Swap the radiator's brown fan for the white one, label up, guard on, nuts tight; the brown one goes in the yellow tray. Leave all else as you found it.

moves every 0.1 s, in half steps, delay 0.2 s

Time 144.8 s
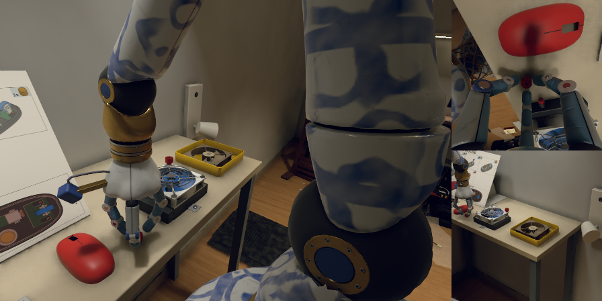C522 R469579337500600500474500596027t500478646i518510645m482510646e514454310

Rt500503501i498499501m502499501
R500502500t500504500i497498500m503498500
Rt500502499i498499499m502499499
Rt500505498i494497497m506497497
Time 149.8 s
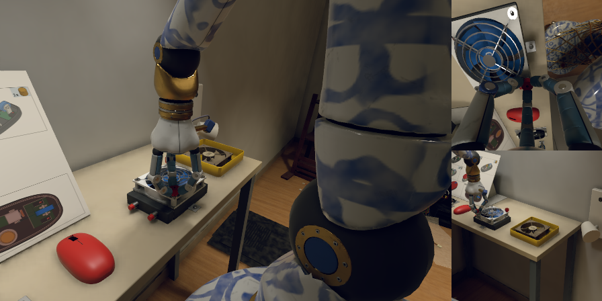C522 R482566356500600500515500401014t500485645i514507646m488508645e522452308

R501502498500622500500
R501502498500620500500i487495493m510493495
R501502498500620500500
R501502498500620500500
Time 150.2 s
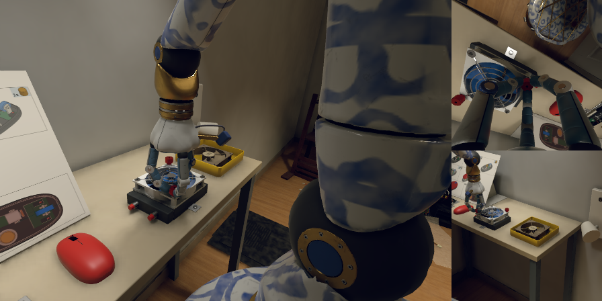C522 R482566357500600500432500426014t500485646i514507645m488508645e522452308

R500502500500620500500
R500502500500620500500
R500502500502620501500
R500502500502620501500
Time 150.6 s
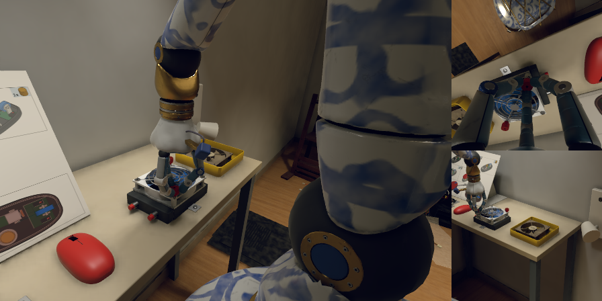C522 R482566356500600500400500507014t500485646i513507645m487508646e522452307

R500502500500620500500
R500502500499622502500
R500502500500622500500
R500502500500620500500
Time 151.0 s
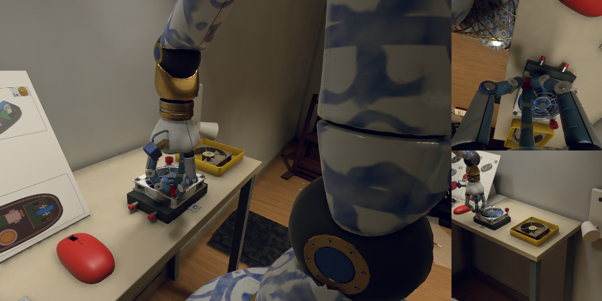C522 R482566356500600500443500582014t500485645i513507645m487507646e521452307

R500502500502620501500
R500502500502620501500
R499502502500618500500
R499502502500620500500
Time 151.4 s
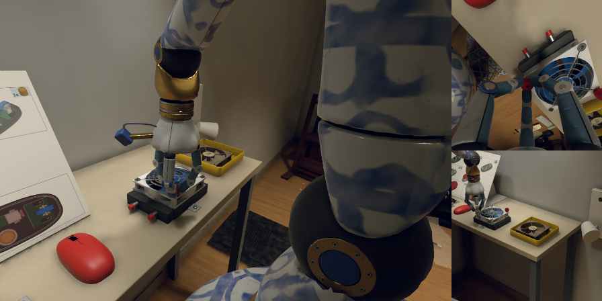C522 R482566356500600500529500596014t500485646i513507645m488507646e521452306

R500502500502620501500
R500502500502620501500
R499502502500622500500
R501502503500622500500
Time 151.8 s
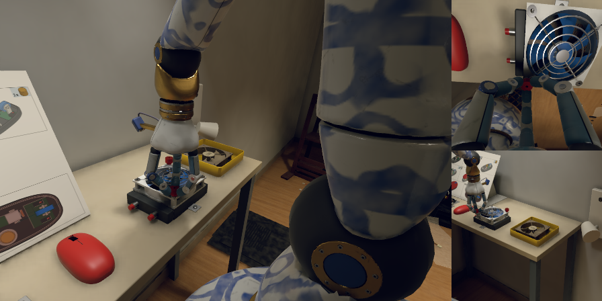C522 R482566356500600500592500538014t500485646i513507645m487507646e520452306

R502502501502620501500
R502502501502610501500t500507497i491496496m509496496
R502498501500570500500t500502499i497499499m503499499
R500496500t500499500i501500500m500501500
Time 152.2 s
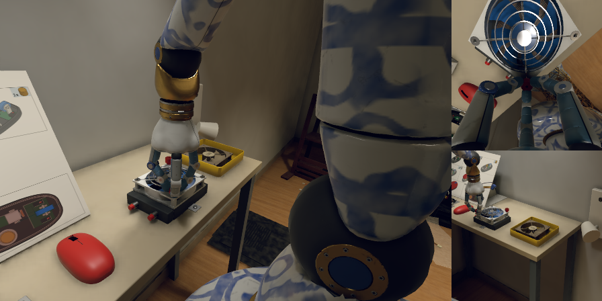C522 R482566356499600500589501454014t500485646i513507645m487507646e520452306

R500496500500506500500i501501500m499501500
Rt500499500i501501500m499501500
Rt500498500i502501500m498501500
hold
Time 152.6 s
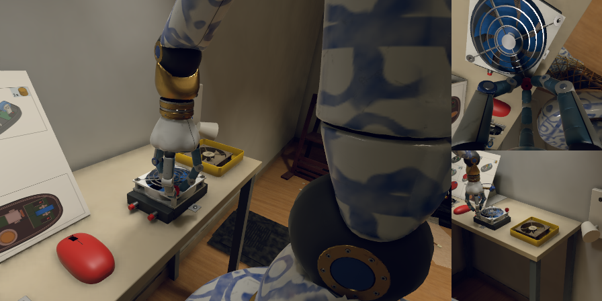C522 R482566356499600500582500443019t500482646i515508646m485508646e520452305

R502500501500492500500i501501500
R500500500500450500500t500498500i501501500m498501500
R500498500500406500500i501501500m498501500
R500498500500384500500i502501501m498501500
R500500500500380500500
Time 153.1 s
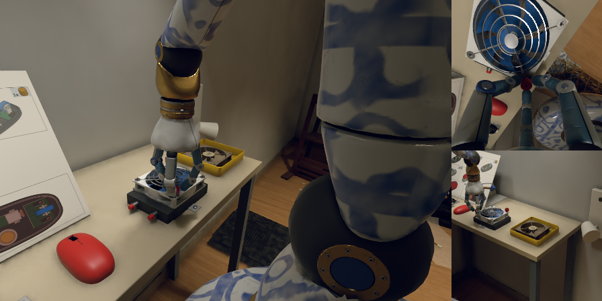C522 R482566356500600500594500466023t500480646i517509646m483509646e521452305

R500500500500380500500t500499500m499501500
R500500500501382498500i501501500
R500500500500382500500
R499500502498380499500
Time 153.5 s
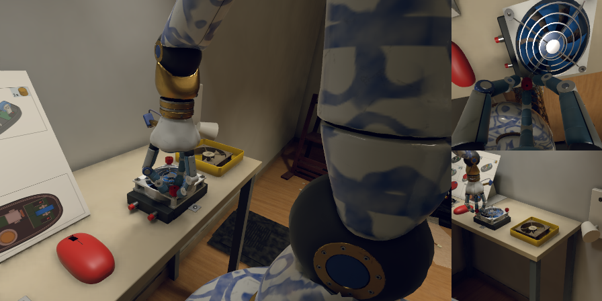C522 R482565356500600500586500551026t500479646i518510647m482510646e521452306

R499498502498382499500
R500500500500382500500
R501500498500382500500
R500500500498380499500
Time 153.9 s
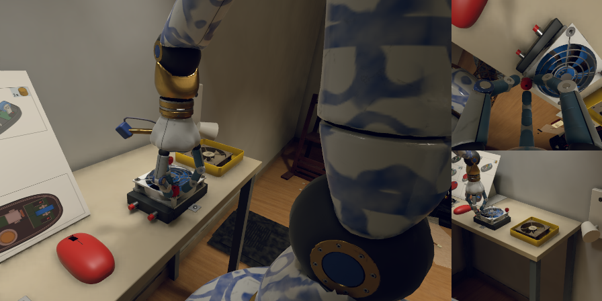C522 R482565357500600500514500599027t500479646i519511646m482511646e521452306

R500500500498380499500
R500500500500382500500
R500498500500380500500
R500500500500382500500
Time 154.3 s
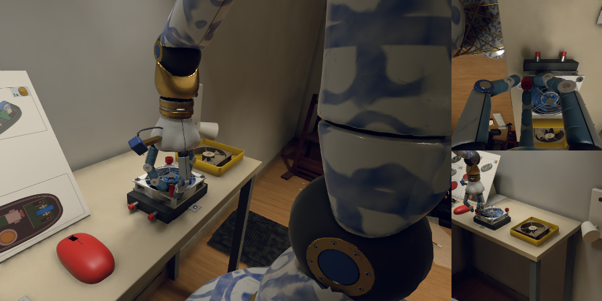C522 R482566356500600500430500572027t500479646i519511646m482511646e522452306

R500500500500382500500
R500500500501382498500
R500500500501380498500
R500500500498382499500
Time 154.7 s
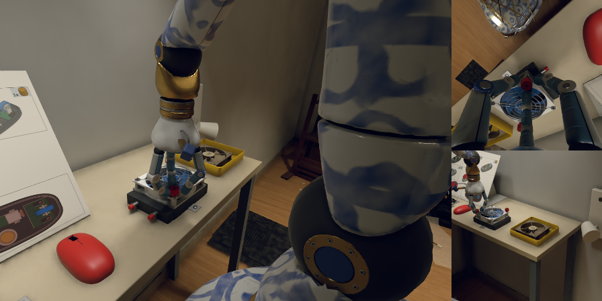C522 R482565356499600500400499491027t500479646i519511646m482511646e522452307

R500498500498384499500
R500500500500380500500
R500502500500380500500
R500502500500382500500t500502500i498499500m502499500
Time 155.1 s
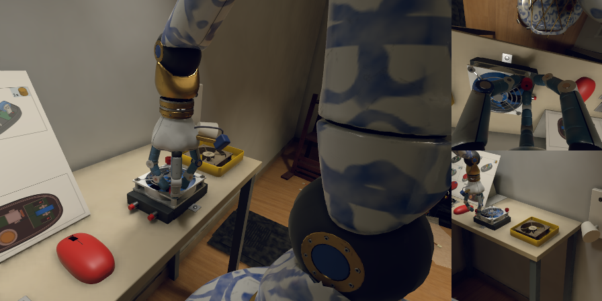C522 R482565356500600500445500417027t500479646i519511646m482511646e522452307

R500502500500382500500t500504500i496498500m504498500
R500500500500390500500
R500500500500432500500t500504500i496498500m504497500
R500500500500476500500t500504500i496498500m504497500
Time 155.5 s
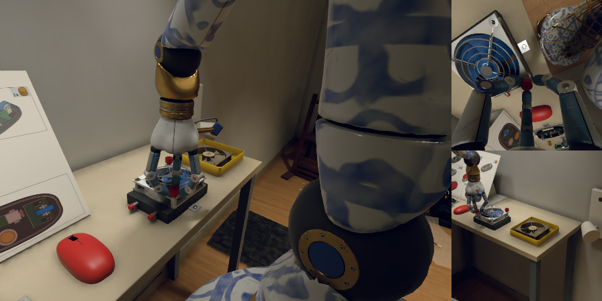C522 R482566356500600500530500405022t500481646i517510646m484510646e522452307

R500500500500496500500t500504500i496497500m504497500
Rt500501500i498498499m503499499
R500500500500508500500t500505497i493496495m508496495
R500500500500550500500t500509495i488493492m513493492
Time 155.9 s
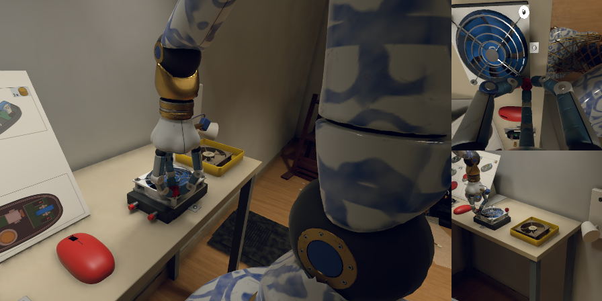C522 R482566356500600500549500413016t500484647i514508647m486508647e522452307

R500500500500594500500t500510495i487492493m513492492
R500500500500614500500i488493493
R502498501500620500500
R502498501500618500500m512491493
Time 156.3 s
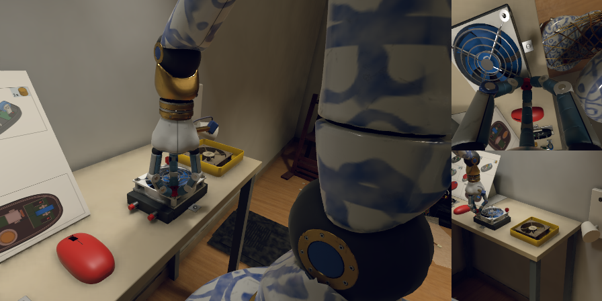C522 R482566356500600500503500400014t500485646i513507646m488508646e522452307

R502500501500618500500
R500498500500620500500
R500498500500620500500
R502500501500620500500
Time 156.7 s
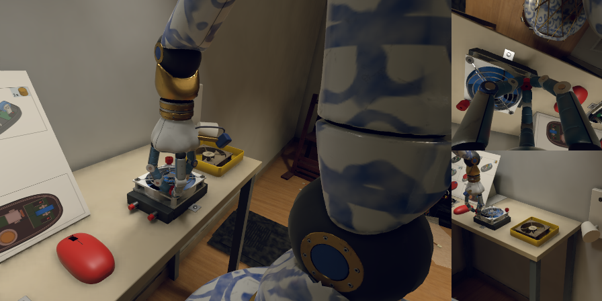C522 R482566356500600500424499435014t500485646i513508646m487508646e522452307

R502498501500618500500
R500498500500618500500
R500500500500620500500
R500498500500620500500
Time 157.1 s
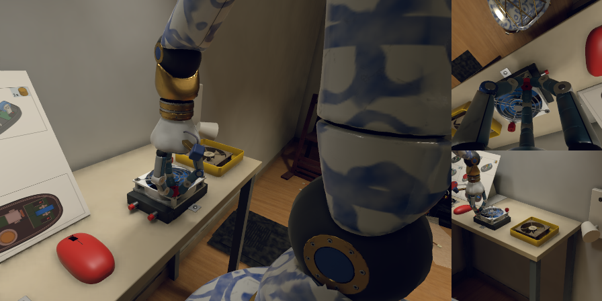C522 R482566357500600500402500518014t500485646i513508646m488508646e521452307

R500498500500618500500
R501500498500620500500
R501498498502620501500
R500498500502620501500i488494494m511490493
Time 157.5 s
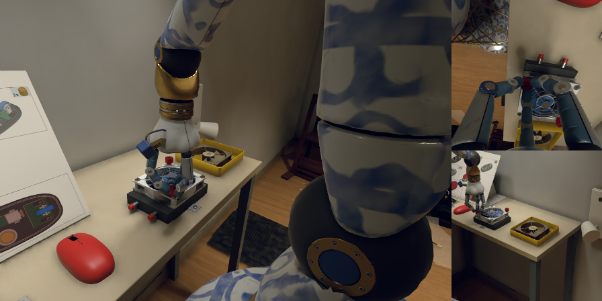C522 R482566357500600500453500588014t500485646i513507646m488508646e521452307

R500498500500618500500
R500498500500618500500
R500500500502618501500
R500500500502620501500
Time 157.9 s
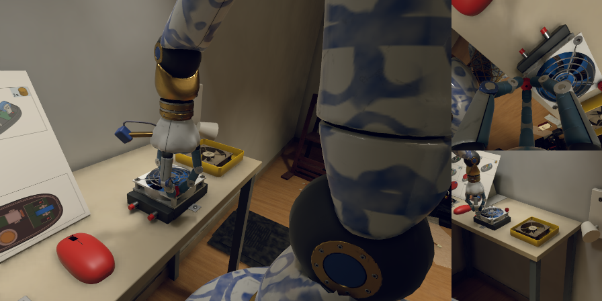C522 R482566357500600500539500592014t500485646i513508646m487507646e520452306

R500498500500620500500
R500498500500618500500
R500500500502620501500
R500500500502620501500e505500503
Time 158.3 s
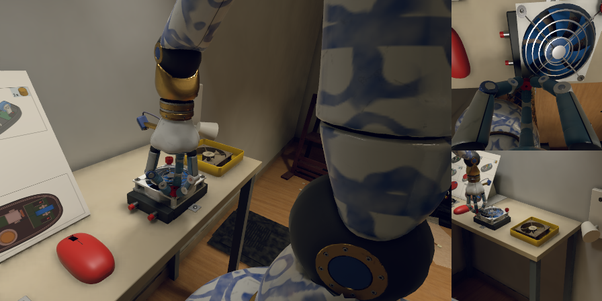C522 R482566356500600500596500527014t500485646i512508646m487507646e520452306

R500498500500610500500t500507497i492495496m509493495
R500498500500570500500t500502499i497498499m503498499
Rt500499500i501500500m500501500
R499498502t500499500i501501500m499500500
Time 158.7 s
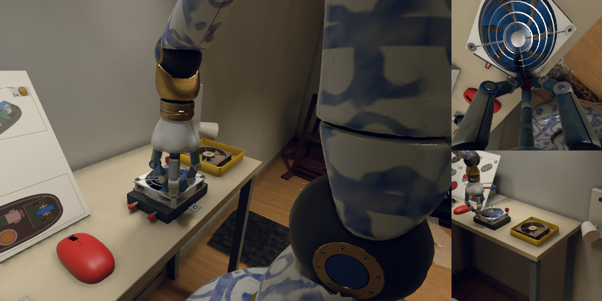C522 R482566356500600500585500447014t500485646i512508646m487507646e520452306

R499498502500500500500t500498500i501501500m498500500
R500498500i502501499m498500499
Rt500497500i502501499m497501499
hold
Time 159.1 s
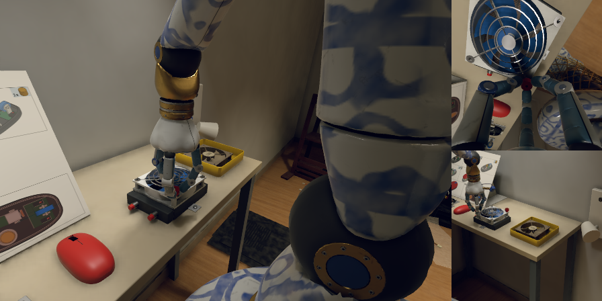C522 R482566356500600500582500443019t500482646i514509646m484509647e520452306

R500500500500496500500i502501500
R500500500500460500500t500499500i502501501m499501500
R500498500500414500500t500499500
R500498500500388500500i502500501
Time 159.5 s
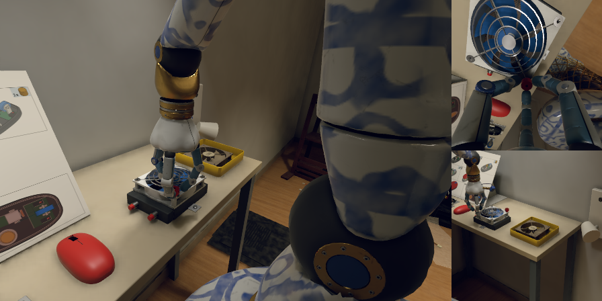C522 R482566356500600500585500448024t500480646i516510646m482510646e521452306

R500498500498382499500t500499500
R500500500498380499500i501500500
R500500500500380500500
R502500501500382500500
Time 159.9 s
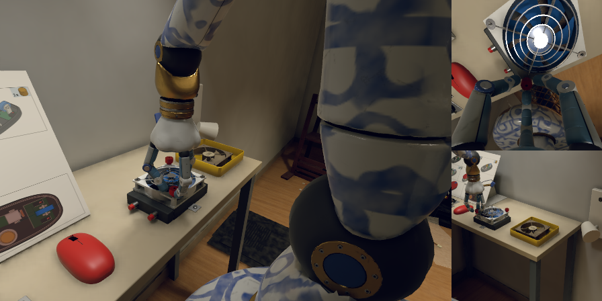C522 R482565356500600500596500528026t500479646i518510647m482510646e521452306

R500500500500382500500
R500500500500382500500
R500500500498380499500
R500500500498380499500
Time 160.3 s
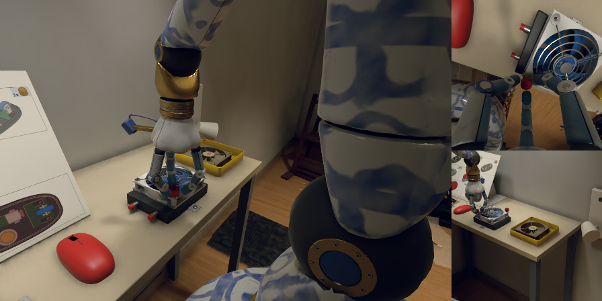C522 R482566356500600500539500592026t500479646i518511646m482510646e521452306

R500500500500380500500
R500498500500380500500
R500498500500382500500
R500500500498382499500
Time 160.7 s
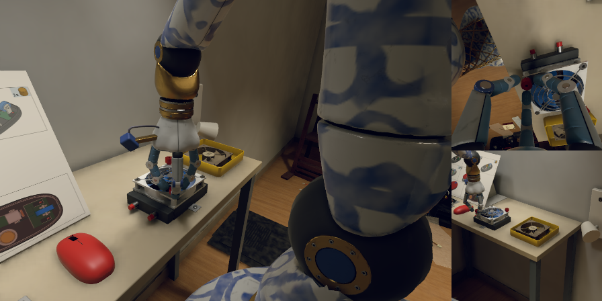C522 R482566356500600500453500588027t500479646i518511646m482510646e522452306

R500500500498382499500
R500500500500382500500
R500500500500380500500
R500500500501382498500
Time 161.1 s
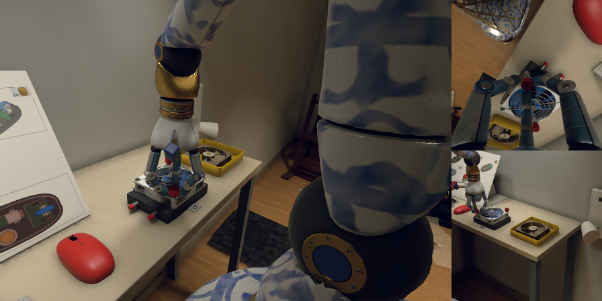C522 R482566357500600500402500518027t500479646i518511646m482510646e522452307

R500500500500380500500
R500500500500382500500
R500500500500380500500
R500500500500380500500
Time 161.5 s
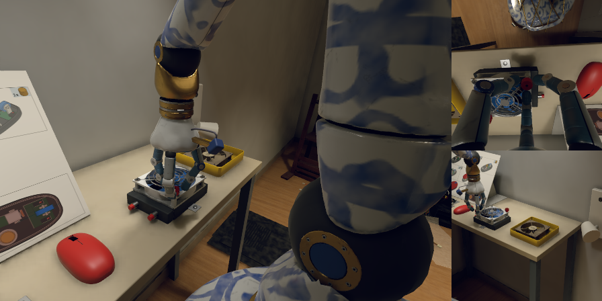C522 R482566356500600500425500434027t500479646i519511646m482510646e522452307

R500502500500382500500t500501500i499499500m501500500
R500502500500382500500t500504500i496498500m503498500
R500502500501384498500
R500500500500420500500t500504500i496498500m503498500
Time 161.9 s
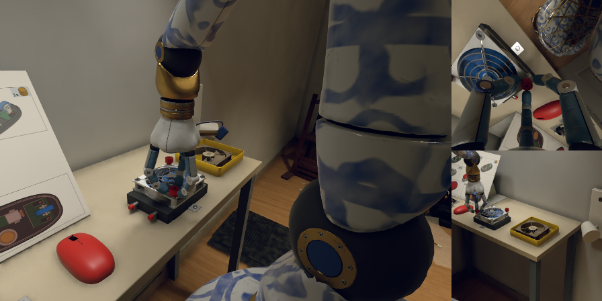C522 R482566356500600500504500400026t500479646i518510646m482510646e523452308

R500500500500468500500t500504500i496498500m504498500
Rt500504500i496498500
Rt500501500i499499500m501500500
R500500500500504500500t500504498i494496496m505497497
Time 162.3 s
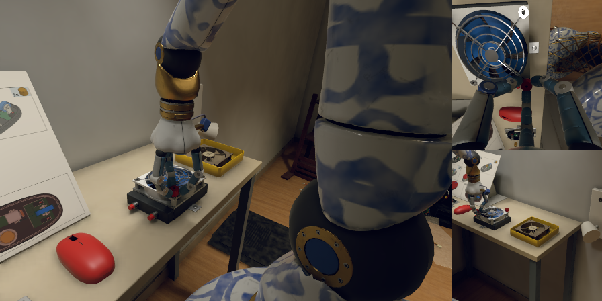C522 R482566356500600500549500413017t500484647i514508647m485508647e523452308

R500500500500540500500t500508496i488493493m511494494
R500500500500588500500t500511495i486492492m513493493
R500498500500614500500t500510495
R500498500500620500500i487494493m512492493
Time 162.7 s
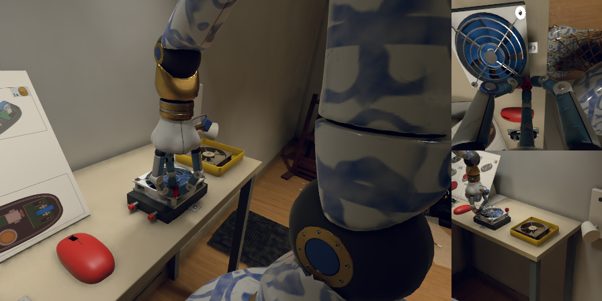C522 R482566356500600500529500404015t500485646i513507646m487508646e522452308

R500498500500618500500
R500498500500620500500i486494493
R500498500502618501500
R500498500502618501500
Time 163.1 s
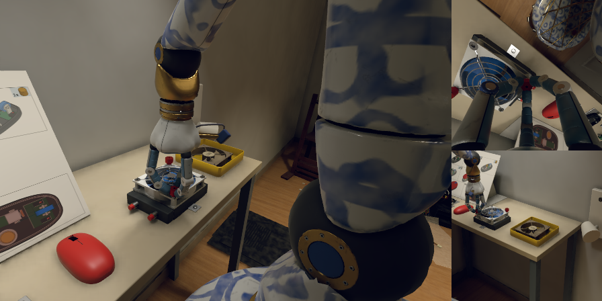C522 R482566356500600500444500417014t500485646i513507646m487508646e522452308

R500498500500620500500
R499498502500620500500
R499498502500620500500
R500498500502620501500
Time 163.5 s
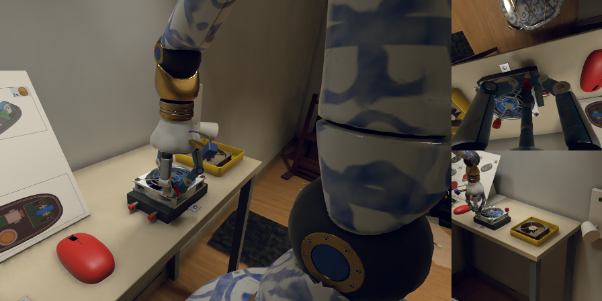C522 R482566356500600500400500492014t500485646i513507646m487508646e522452307

R500498500502620501500i486495492m511492493
R502498501500618500500
R501498503500620500500
R502498501502618501500
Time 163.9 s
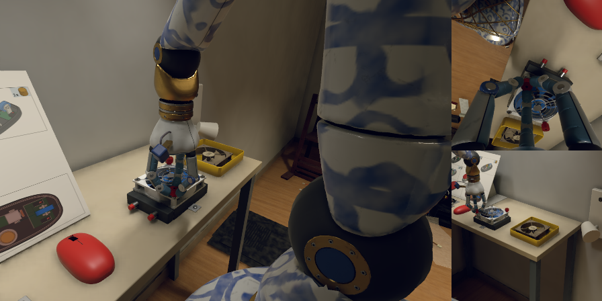C522 R482566356500600500432500573014t500485646i513507646m487508646e521452307

R502498501502620501500
R502498501500618500500
R502498501500620500500
R502498501502620501500
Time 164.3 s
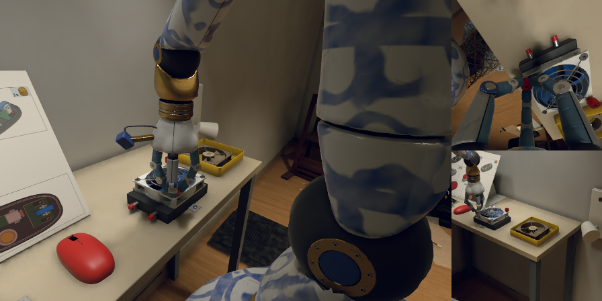C522 R482566356500600500513500599014t500485646i513507646m487507646e520452307

R503498499502618501500i486496493m511492493
R501498498502620501500
R500498500500620500500
R501498498500620500500
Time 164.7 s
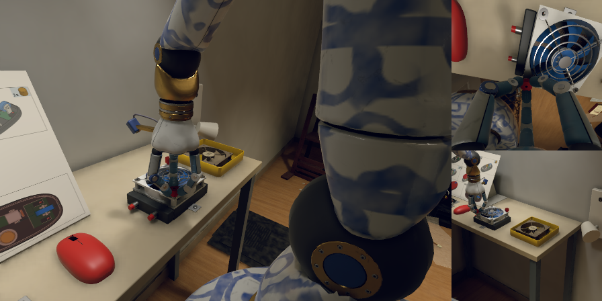C522 R482566357500600500586500552014t500485646i513507646m487507646e520452306

R503498499500620500500
R501498498502616501500t500508496i489496494m510493494
R501498498500580500500t500503498i495498498m504497498
R500496500500532500500t500499500i501500500m500501500
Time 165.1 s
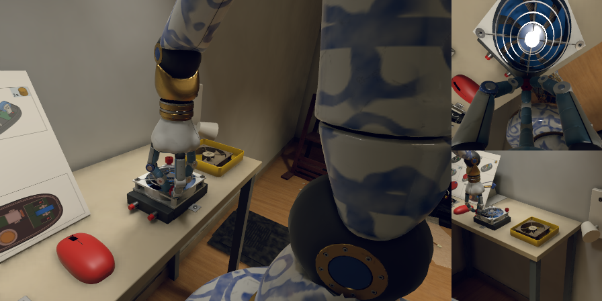C522 R482566357500600500594500465014t500485646i512507646m486507646e520452306

Ri501501500m499501500
R500498500500500500500t500499500i501501500m499501500
Rt500498500i501501500m498501500
Rt500497500i502502500m497501500
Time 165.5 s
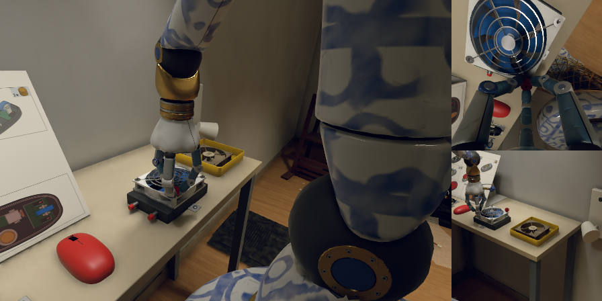C522 R482566357500600500582500443019t500483646i515508646m484508646e520452305

Rm498501500
R500498500500484500500t500498500i503502500
R500498500500440500500t500498500m499501500
R500498500500400500500
R500498500500386500500
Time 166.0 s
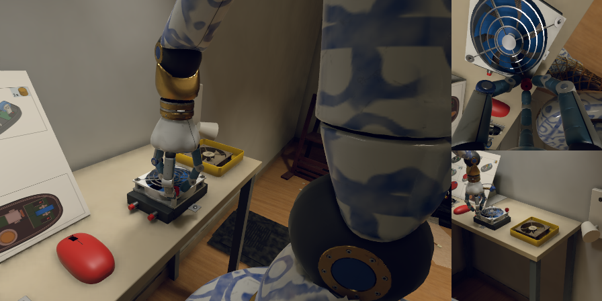C522 R482566357500600500588500453024t500480646i517510646m482509646e520452305

R500500500500384500500i501500500
R500500500500382500500m500501500
R500500500500380500500
R500500500500380500500
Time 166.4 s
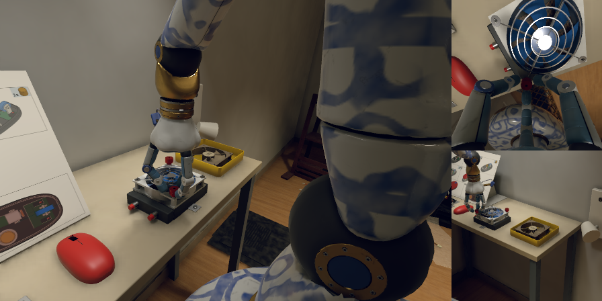C522 R482566356500600500594500535026t500479646i518511646m482510646e521452306

R500500500498380499500
R500498500499380497500
R500500500500382500500
R500500500500382500500
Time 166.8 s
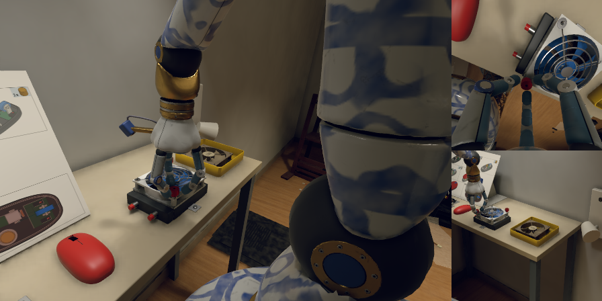C522 R482566356500600500530500595027t500479646i519511646m482511646e521452306

R500500500500382500500
R500498500498382499500
R500498500498380499500
R500500500500380500500
